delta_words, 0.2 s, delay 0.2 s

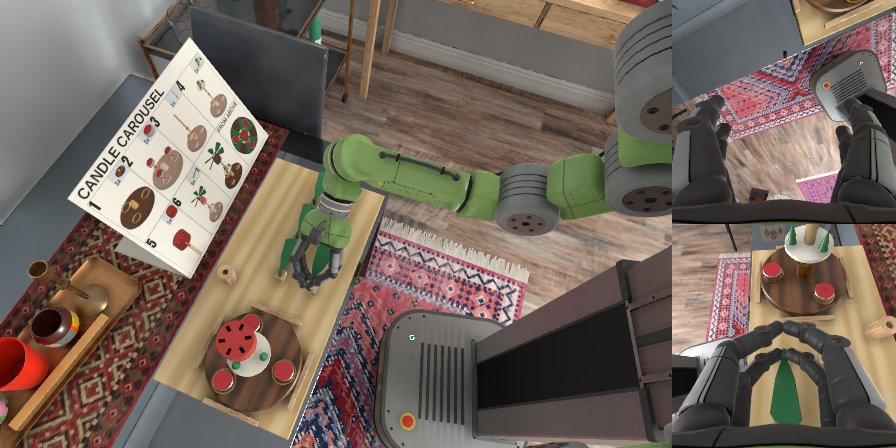R -24 788 267, -28 71 -64, -92 0 40, 0, tips 18 -7 146, 18 6 145, -18 9 146, -18 -9 146. L -28 692 -108, -2 100 1, 70 1 71, 126, tips 18 74 147, 18 -74 147, -18 -74 147, -18 74 147. Base. Camera 894, 3 90 44, 100 -4 0

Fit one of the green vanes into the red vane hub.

R left 20 up 67 near 27 cw 14 open 1t500501499i500498499m500495498r500505498 L right 0 B500500500
